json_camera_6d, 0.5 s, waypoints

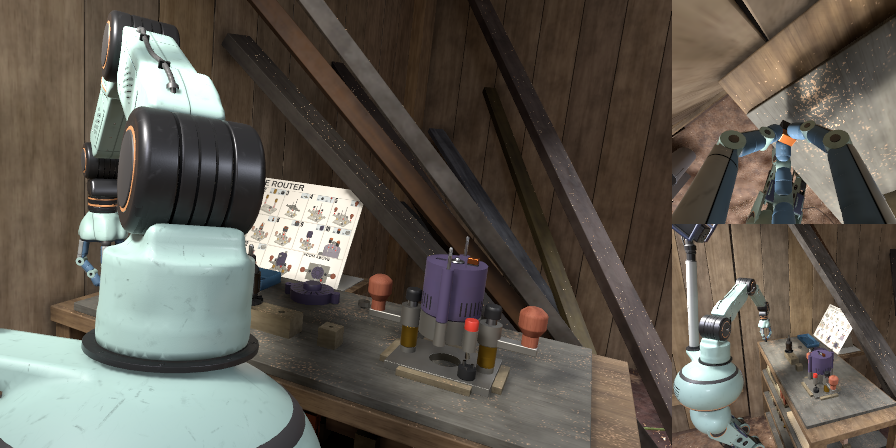R -490 119 1103, -9 98 18, 100 8 2, 8, tips 0 -10 145, 12 6 146, -11 5 146. Base. Camera 422, 9 -98 -18
{"arm": {"position": [-0.490, 0.119, 1.103], "rotation": [-0.007, -0.183, 0.983, 0.996, 0.083, 0.022], "gripper": 0.008, "thumb": [0.000, -0.010, 0.145], "index": [0.012, 0.006, 0.146], "middle": [-0.011, 0.005, 0.146]}, "base": [0.000, 0.000, 0.000]}

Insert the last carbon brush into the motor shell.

{"arm": {"position": [-0.414, 0.067, 1.072], "rotation": [0.057, -0.182, 0.982, 0.995, 0.096, -0.039], "gripper": 0.000, "thumb": [0.000, -0.002, 0.141], "index": [-0.001, 0.001, 0.139], "middle": [0.002, -0.001, 0.138]}, "base": [0.000, 0.000, 0.000]}
